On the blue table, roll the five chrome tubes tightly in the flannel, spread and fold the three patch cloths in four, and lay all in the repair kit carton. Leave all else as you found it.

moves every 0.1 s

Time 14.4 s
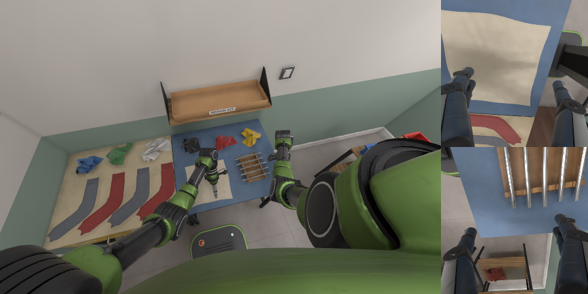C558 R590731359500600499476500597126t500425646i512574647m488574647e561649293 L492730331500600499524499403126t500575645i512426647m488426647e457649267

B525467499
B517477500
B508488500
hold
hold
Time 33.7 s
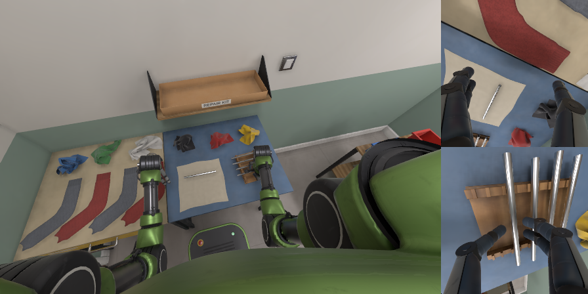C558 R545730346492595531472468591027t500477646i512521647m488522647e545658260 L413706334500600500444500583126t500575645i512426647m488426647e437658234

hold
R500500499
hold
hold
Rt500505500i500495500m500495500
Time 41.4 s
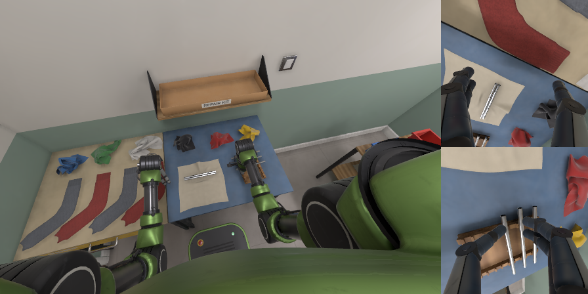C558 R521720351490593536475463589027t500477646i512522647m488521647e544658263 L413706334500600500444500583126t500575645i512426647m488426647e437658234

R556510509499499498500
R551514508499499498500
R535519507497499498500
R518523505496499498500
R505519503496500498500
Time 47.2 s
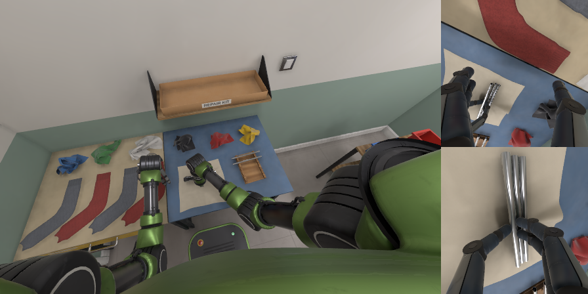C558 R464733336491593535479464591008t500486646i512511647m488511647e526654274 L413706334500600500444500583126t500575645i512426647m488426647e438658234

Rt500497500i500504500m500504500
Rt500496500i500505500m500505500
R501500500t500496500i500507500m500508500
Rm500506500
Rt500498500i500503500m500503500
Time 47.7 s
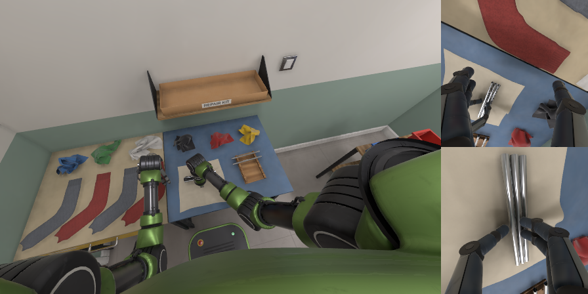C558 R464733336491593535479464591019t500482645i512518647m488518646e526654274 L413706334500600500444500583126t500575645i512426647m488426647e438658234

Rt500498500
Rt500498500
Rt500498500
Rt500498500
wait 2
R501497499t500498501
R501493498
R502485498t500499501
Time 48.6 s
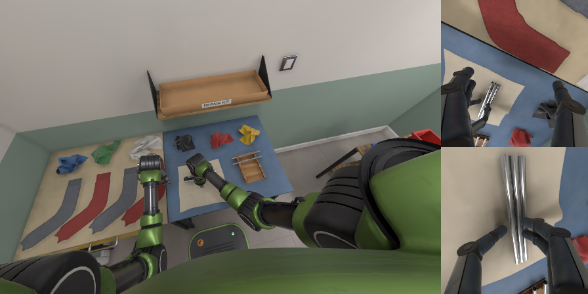C558 R464733336492593535479464591023t500479646i512519647m488519646e526654274 L413706334500600500444500583126t500575645i512426647m488426647e438658234

R505478499500499500500t500501500
R518475505
R532475512501498500500
R545480517
R551485520
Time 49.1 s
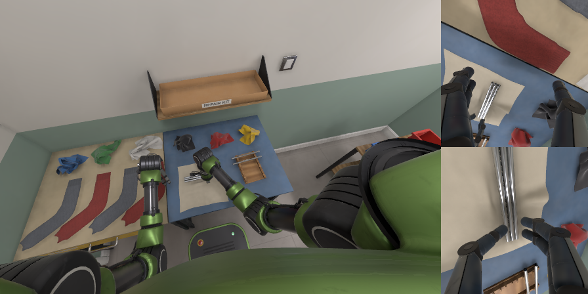C558 R476722340490593535477464590022t500480646i512519647m488519646e532656271 L413706334501600500444500583126t500575645i512426647m488426647e438658234

R554489521501500499500
R554491521
R554494521501500499500
R554496521
R554498520501499499500
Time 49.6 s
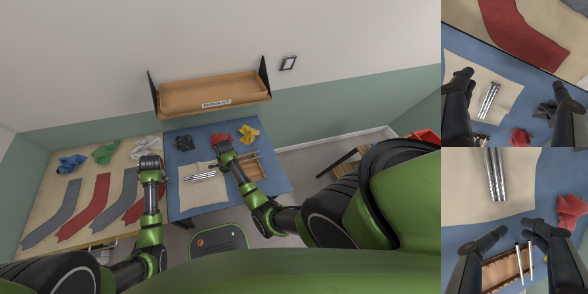C558 R499719350490593536476463590022t500480646i512519647m488519646e539657268 L413706334500600500444500583126t500575645i512426647m488426647e438658234

R555500520
R555501520501499499500
R555503520500499499500
R554504519
R554505519500499498500
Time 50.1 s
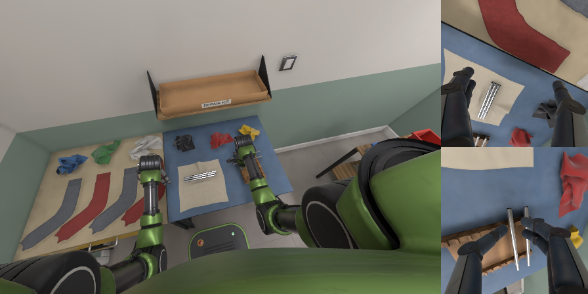C558 R521720358490593536475463589022t500480646i512519647m488519646e542657270 L413706334500600500444500583126t500575645i512426647m488426647e438658234

R552509519499499498500
R547514517498498498500
R532519513497499498500
R516522507496499498500
R504519503497500498500
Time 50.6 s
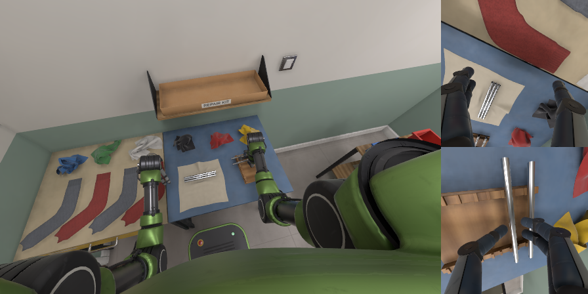C558 R538728365491595531472468590022t500480646i512519647m488519646e544655277 L413706334500600500444500583126t500575645i512426647m488426647e437658234

R500513500
R500506499
R500502499
hold
hold
hold
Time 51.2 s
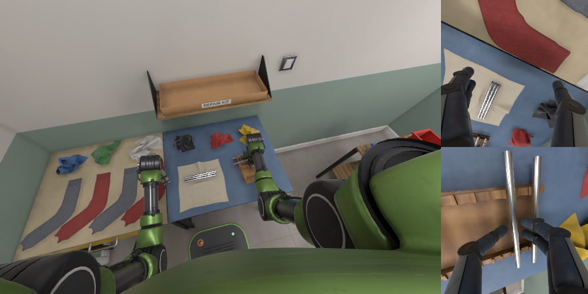C558 R538731365492595531472468591022t500480646i512519647m488519646e544655279 L413706334500600500444500583126t500575645i512426647m488426647e437658234

R500498499t500506500i500495500m500495500
R500497498
R500497498t500506500i500495500
Rt500506500i500495500m500495500
Rt500506500i500495500m500495500
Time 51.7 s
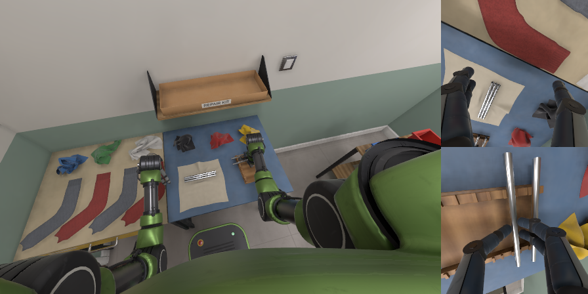C558 R538730365492595531472468591010t500487646i512514647m488514647e544655279 L413706334500600500444500583126t500575645i512426647m488426647e438658234

Rt500506500i500495500m500495500
Rt500501500i500499500m500498500
Rt500504498i500497499m500498499
Rt500507496i500494497m500495498
Rt500510495i500492497m500493497
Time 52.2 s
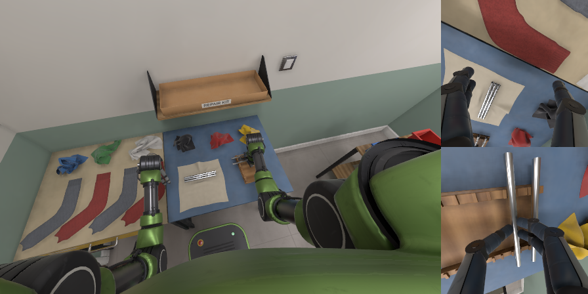C558 R538730365492595531472468591005t500490645i512512647m488512647e544655279 L413706334500600500444500583126t500575645i512426647m488426647e438658234

hold
R500499499i500492497m500493497
R500496499t500508497
R500493499
R499485498503500501500
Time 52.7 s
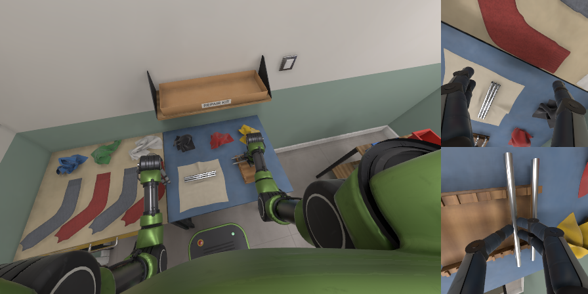C558 R538729365492595531472468591004t500490645i512512647m488511647e544655279 L413706334500600500444500583126t500575645i512426647m488426647e437658234

R495478497505500501500
R479478492505501501500
R461482486503502501500
R447488482
R442492480500501501500
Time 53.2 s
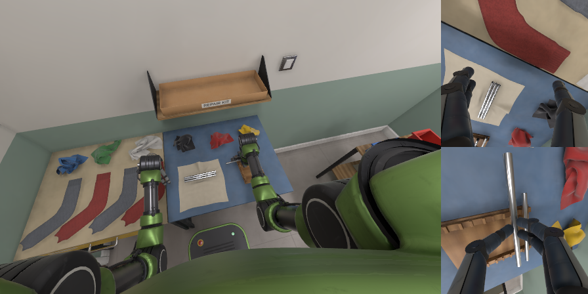C558 R527722361492593536474463589004t500490645i512511647m488511647e542657272 L413706334500600500444500583126t500575645i512426647m488426647e437658234

R440494481500501502500
R441496480
R441498480500501501500
R441499479499501501500
R440501480497501500500
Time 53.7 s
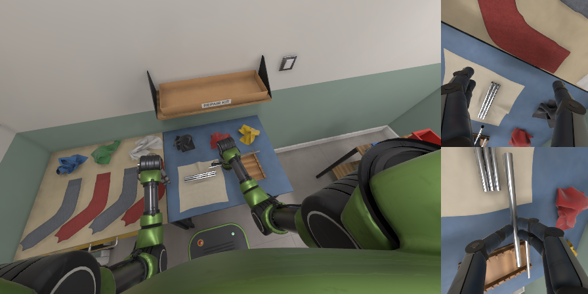C558 R501720353492593536476463590004t500490645i512511647m488511647e538657271 L413706334500600500444500583126t500575645i512426647m488426647e438658234

R441503480495501500500
R441505481494501500500
R441507481494501500500
R442510481494501500500
R446514482493501500500
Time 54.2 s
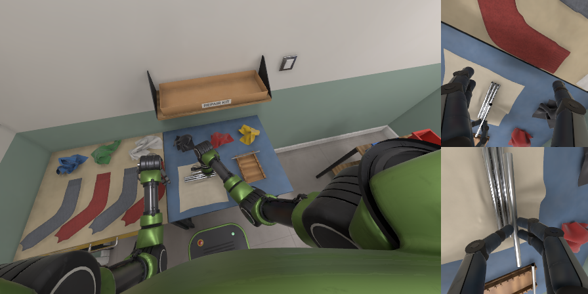C558 R473724343494596528477472593004t500490645i512511647m488511647e528654277 L413706334500600500444500583126t500575645i512426647m488426647e438658234

R459518487490501499500
R473521492488501498500
R487517497490501498500
R496512499493500499500
R500505499
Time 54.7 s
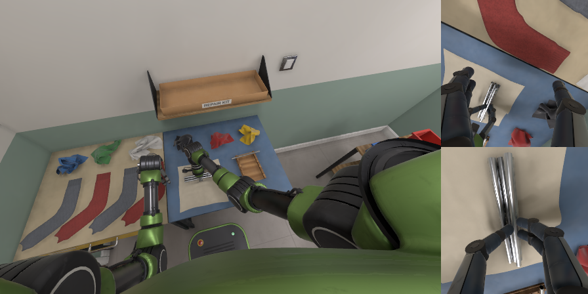C558 R463731340497599515478485596004t500490645i512511647m488511647e517647287 L413706334500600500444500583126t500575645i512426647m488426647e438658234

hold
hold
hold
hold
hold
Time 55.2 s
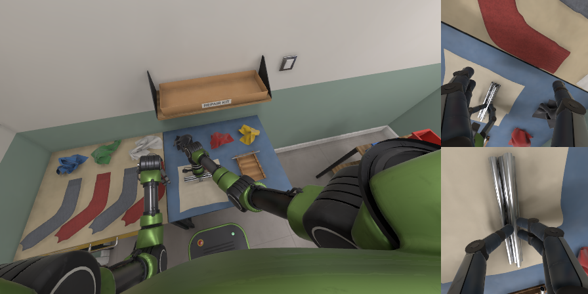C558 R463731340497599514477486596004t500490645i512511647m488511647e516647288 L413706334500600500444500583126t500575645i512426647m488426647e438658234

hold
R501500500
hold
hold
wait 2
Rt500506498i500493497m500494498
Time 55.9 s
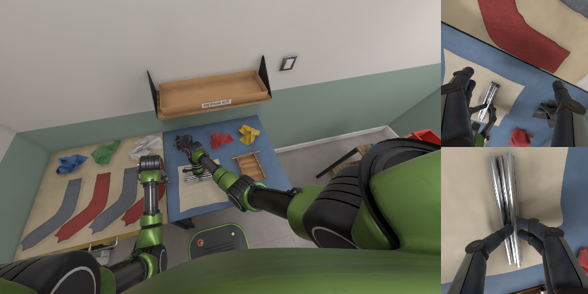C558 R463732341497599514477485596004t500490645i512511647m488511647e516647288 L413706334500600500444500583126t500575645i512426647m488426647e438658234

Rt500502499i500498499m500498499
Rt500499500i500501500m500501500
Rt500498500i500503500m500502500
Rt500497500i500504500m500504500
Rt500496500i500505500m500505500
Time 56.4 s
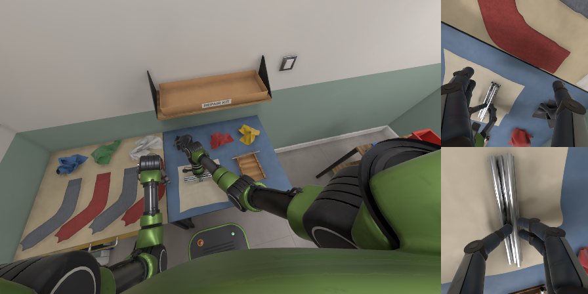C558 R463732341497599514477485596008t500488646i512513647m488513647e516647288 L413706334500600500444500583126t500575645i512426647m488426647e438658234

Rt500493500i500505500m500505500
Ri500503500
hold
Rt500497500
hold
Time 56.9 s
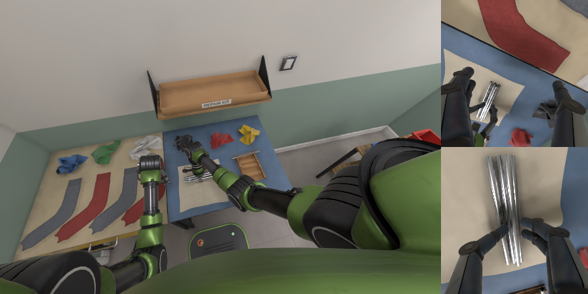C558 R463732341497599514477485596019t500482645i512518647m488518647e516647288 L413706334500600500444500583126t500575645i512426647m488426647e438658234

hold
R501498499
hold
R501497499
Rt500501500
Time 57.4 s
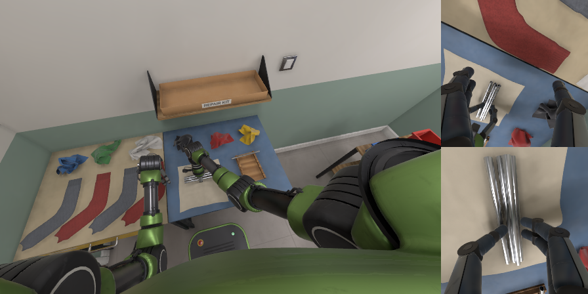C558 R463731341497599514477485596021t500480645i512518647m488518647e516647288 L413706334500600500444500583126t500575645i512426647m488426647e438658234

hold
hold
R501496499502500501500
R501493498505500501500
R502488497509499502500
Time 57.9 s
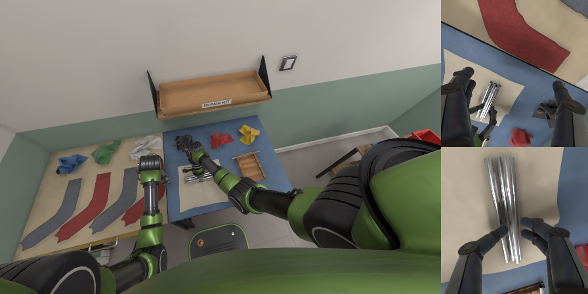C558 R464730340496598517477482596020t500481645i512518647m488518647e518648287 L413706334500600500444500583126t500575645i512426647m488426647e438658234

R503484497513499503500
R508481499514499503500
R515481503514499503500
R529483511510499502500
R543487519
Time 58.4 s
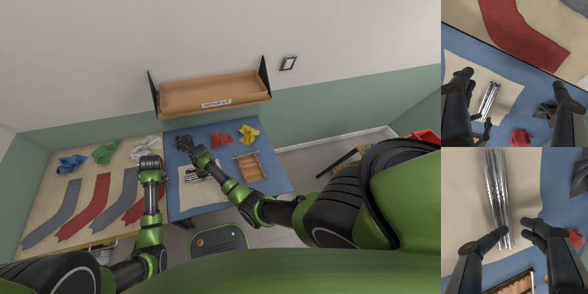C558 R470722343491593535477464590020t500481645i512518647m488518647e527654276 L413706334501600500444500583126t500575645i512426647m488426647e438658234

R553490525
R557493527501499500500
R557495527
R558496526
R557497526501500499500
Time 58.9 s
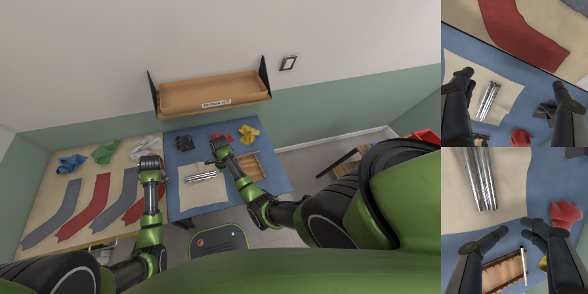C558 R494719355490593536476463590020t500481645i512518647m488518647e535656274 L413706334500600500444500583126t500575645i512426647m488426647e438658234

R558499526
R558501525501499499500
R558502525500499499500
R558504525500499499500
R557505525500499498500
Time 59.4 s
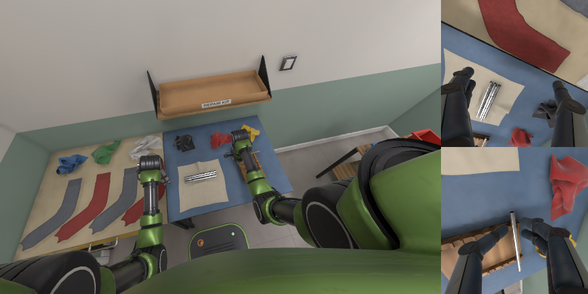C558 R519720367490593536475463589020t500481645i512518647m488518647e540655278 L413706334500600500444500583126t500575645i512426647m488426647e438658234

R556508524500499498500
R552512523499499498500
R537518517497499498500
R520523510496499498500
R507521504496500498500
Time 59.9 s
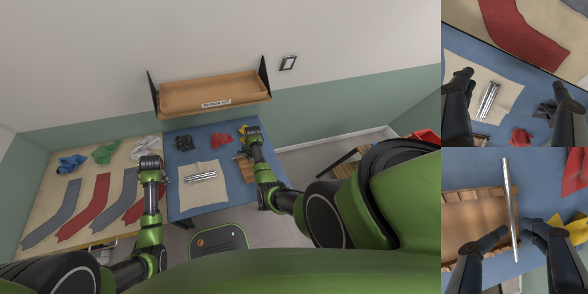C558 R543727377492594532473467590020t500481645i512518647m488518647e549652289 L419705337500600500444500583126t500575645i512426647m488426647e443657237

R501514501
R499507499499500499500
hold
hold
hold
hold
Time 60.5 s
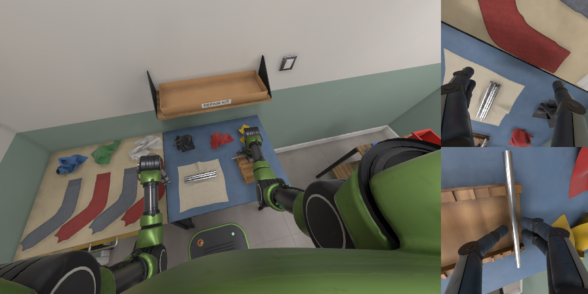C558 R536731375493595530472469591020t500481645i512518647m488518647e543651290 L413706334500600500444500583126t500575645i512426647m488426647e438658234

hold
R500498499t500505500i500494500m500495500
R500497499
R500497498t500505500i500494500m500495500
Rt500505500i500494500m500495500
Rt500505500i500494500m500495500
